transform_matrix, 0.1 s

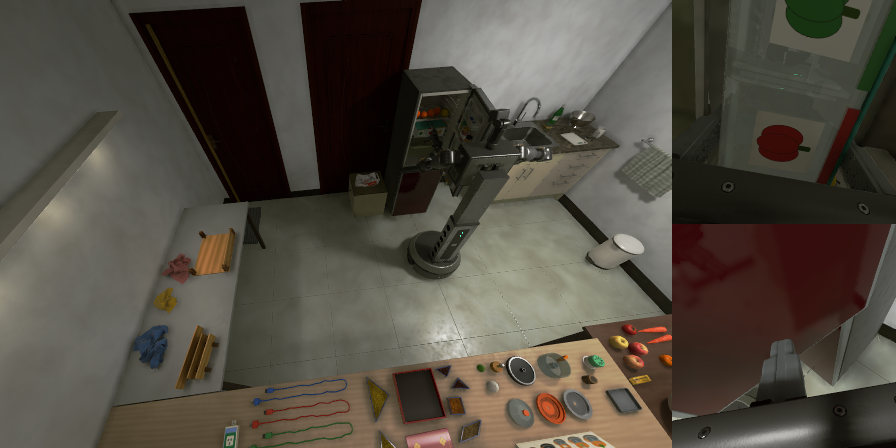R 426 -249 211, 48 71 -52, 82 -57 0, 0. L 767 105 398, 100 2 3, -3 -1 100, 100. Base. Camera -1282 1150 1702, 61 -3 -79, -8 -100 -3
right matrix: 0.295 0.825 0.482 0.426 0.426 -0.565 0.706 -0.249 0.855 -0.003 -0.518 0.211; gripper: 0.000
left matrix: -0.023 -0.030 0.999 0.767 1.000 -0.009 0.023 0.105 0.009 0.999 0.031 0.398; gripper: 0.100
base: 0.000 0.000 0.000

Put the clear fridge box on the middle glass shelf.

right matrix: 0.294 0.825 0.482 0.425 0.426 -0.565 0.707 -0.249 0.856 -0.003 -0.517 0.211
left matrix: -0.025 -0.052 0.998 0.787 1.000 -0.013 0.024 0.102 0.011 0.999 0.052 0.400; gripper: 0.093
